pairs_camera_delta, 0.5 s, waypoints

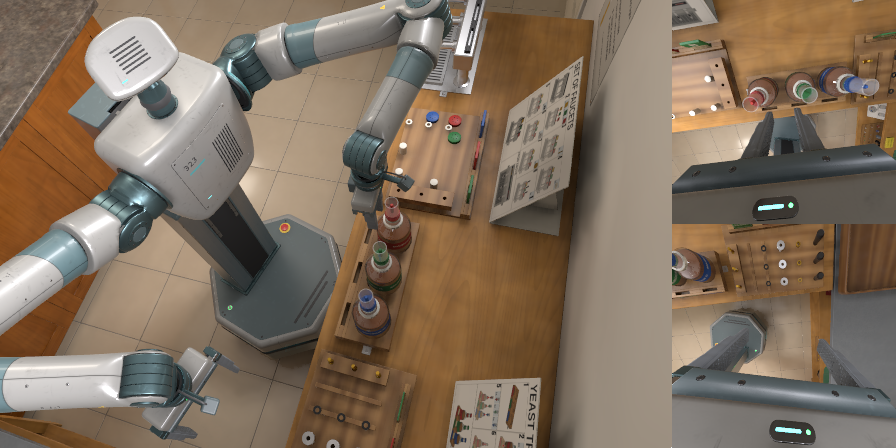R -242 341 955, 14 44 89, -52 80 -31, 128. L 94 -19 1175, 15 45 88, -28 87 -40, 39. Base. Camera 1345, -14 -44 -89

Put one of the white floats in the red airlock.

R: position x=+0 y=-1 z=+0 rotation rx=-0.2 ry=+0.0 rz=+0.0 | L: position x=+51 y=-161 z=+143 rotation rx=+0.5 ry=-0.3 rz=+0.0 | base forward=+0 left=+0 turn_left=+0.0
